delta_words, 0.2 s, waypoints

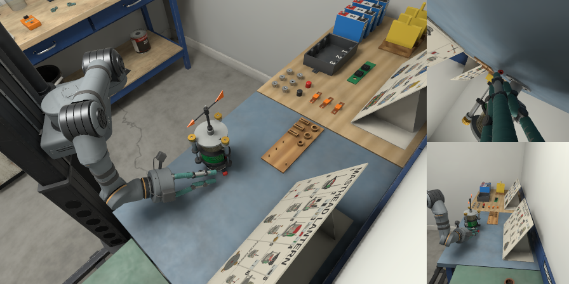R -102 791 481, 87 35 35, -37 93 0, 21. Base. Camera 1667, -9 78 61, 99 12 0

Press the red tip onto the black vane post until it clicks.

R right 13 down 4 away 8 tipaway 1
